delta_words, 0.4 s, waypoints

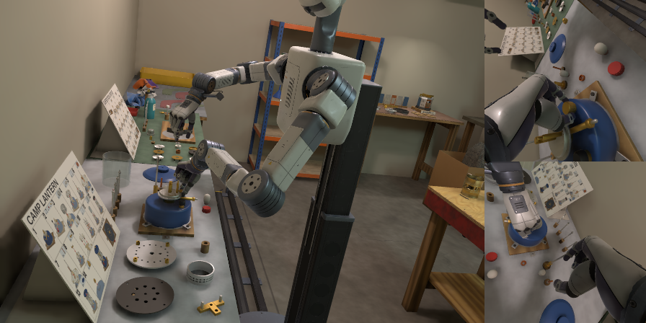R -157 475 1536, 0 100 0, -60 0 -80, 27, tips 15 18 124, 15 77 126, 6 44 74, -10 40 66, -22 39 60. L -119 620 1362, -35 93 -11, 27 -1 -96, 11, tips 16 -29 124, 16 -64 126, 7 -45 63, -10 -42 57, -22 -42 51. Base. Camera 1538, 5 33 94, 99 -15 0

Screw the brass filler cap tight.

R right 0 open 1t500500500i500500499m500500499r500500500l500500500 L right 0 ccw 16 open 7t501506500i501494500m500500501r500501501l500501501 B500500500
